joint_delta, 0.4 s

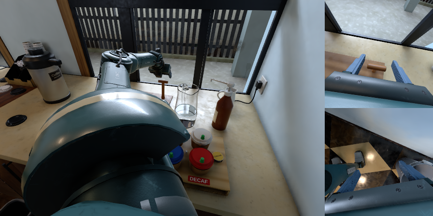R joints 3 37 -87 49 -160 14 -113, 91 -360 488, 0 -1 -100, 2 -100 1, 110. L joints 88 88 -107 44 -85 32 13, 357 881 1033, 43 57 -70, 80 -60 0, 75. Torso joints 476. Base. Head 70 36. Camera 59 82 1419, 28 76 -59, 94 -34 0

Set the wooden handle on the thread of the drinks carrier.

L421469467468608426474500 B500500500
